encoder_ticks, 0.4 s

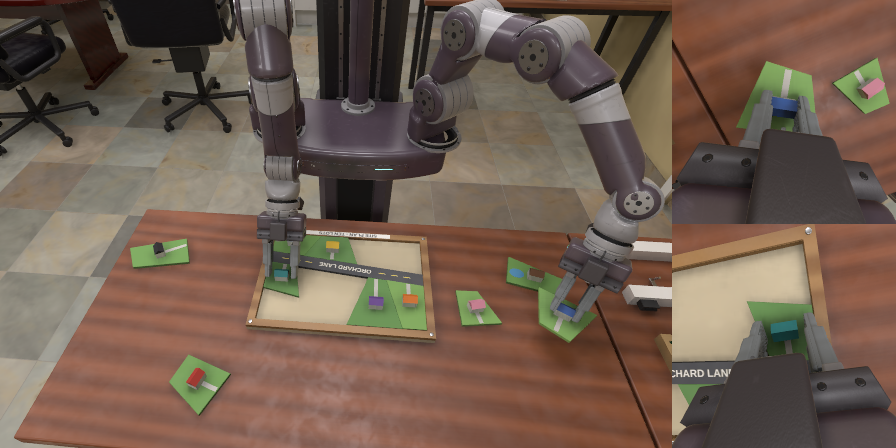R joints -14 1 56 117 17 -27 -4, 394 -138 41, 55 -1 -84, 0 -100 1, 45. L joints 39 15 57 60 34 44 -95, 474 409 88, 36 -22 -91, -54 -84 -1, 28. Torso joints 614. Base. Camera 897 24 725, -69 -6 -73, -8 100 -1
1893,2054,2689,3380,2240,1737,2008,45,2489,2214,2698,2734,2438,2552,963,28,614,0,0,2048

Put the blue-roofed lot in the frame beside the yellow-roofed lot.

1901,2010,2635,3429,2286,1784,1967,45,2391,1969,2797,2966,2479,2412,1069,18,614,0,0,2048
